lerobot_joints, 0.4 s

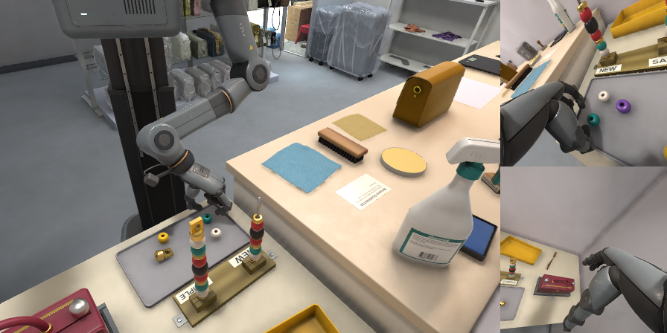R joints 77 64 -36 101 -109 98 -134, 549 -131 551, 0 0 -100, 100 0 0, 96, tips 17 -13 122, 29 106 123, 6 107 125, -18 107 121. L joints 11 25 -59 98 -7 -107 130, 419 155 31, 1 2 -100, -32 -95 -2, 19, tips 18 -22 108, 26 -71 109, 6 -43 74, -13 -40 67. Torso joints 793. Base. Camera 977 97 606, -76 22 -61, 24 97 4
{"right_j1.pos": 77.2, "right_j2.pos": 64.0, "right_j3.pos": -35.7, "right_j4.pos": 100.8, "right_j5.pos": -109.1, "right_j6.pos": 98.2, "right_j7.pos": -133.7, "right_grip.pos": 100, "right_thumb_x.pos": 16.8, "right_thumb_y.pos": -12.7, "right_thumb_z.pos": 121.9, "right_index_x.pos": 29.1, "right_index_y.pos": 106.0, "right_index_z.pos": 123.5, "right_middle_x.pos": 5.6, "right_middle_y.pos": 107.0, "right_middle_z.pos": 124.6, "right_ring_x.pos": -18.0, "right_ring_y.pos": 106.8, "right_ring_z.pos": 121.1, "left_j1.pos": 10.9, "left_j2.pos": 24.9, "left_j3.pos": -59.5, "left_j4.pos": 97.7, "left_j5.pos": -7.1, "left_j6.pos": -106.8, "left_j7.pos": 129.8, "left_grip.pos": 20, "left_thumb_x.pos": 17.6, "left_thumb_y.pos": -21.6, "left_thumb_z.pos": 107.6, "left_index_x.pos": 26.2, "left_index_y.pos": -70.9, "left_index_z.pos": 109.2, "left_middle_x.pos": 5.6, "left_middle_y.pos": -43.5, "left_middle_z.pos": 74.5, "left_ring_x.pos": -13.1, "left_ring_y.pos": -40.3, "left_ring_z.pos": 66.6, "t1.pos": 793.0, "forward.pos": 0.0, "left.pos": 0.0, "turn_left.pos": 0.0}

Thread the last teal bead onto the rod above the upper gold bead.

{"right_j1.pos": 77.2, "right_j2.pos": 64.0, "right_j3.pos": -35.8, "right_j4.pos": 100.8, "right_j5.pos": -109.1, "right_j6.pos": 98.2, "right_j7.pos": -133.7, "right_grip.pos": 100, "right_thumb_x.pos": 16.8, "right_thumb_y.pos": -12.7, "right_thumb_z.pos": 121.9, "right_index_x.pos": 29.1, "right_index_y.pos": 105.9, "right_index_z.pos": 123.5, "right_middle_x.pos": 5.6, "right_middle_y.pos": 107.0, "right_middle_z.pos": 124.6, "right_ring_x.pos": -18.0, "right_ring_y.pos": 106.8, "right_ring_z.pos": 121.1, "left_j1.pos": 11.3, "left_j2.pos": 24.3, "left_j3.pos": -59.7, "left_j4.pos": 96.5, "left_j5.pos": -7.2, "left_j6.pos": -106.3, "left_j7.pos": 130.0, "left_grip.pos": 19, "left_thumb_x.pos": 17.6, "left_thumb_y.pos": -22.5, "left_thumb_z.pos": 107.6, "left_index_x.pos": 26.1, "left_index_y.pos": -69.9, "left_index_z.pos": 109.2, "left_middle_x.pos": 5.6, "left_middle_y.pos": -43.5, "left_middle_z.pos": 74.6, "left_ring_x.pos": -13.3, "left_ring_y.pos": -40.2, "left_ring_z.pos": 65.9, "t1.pos": 792.9, "forward.pos": 0.0, "left.pos": 0.0, "turn_left.pos": 0.0}
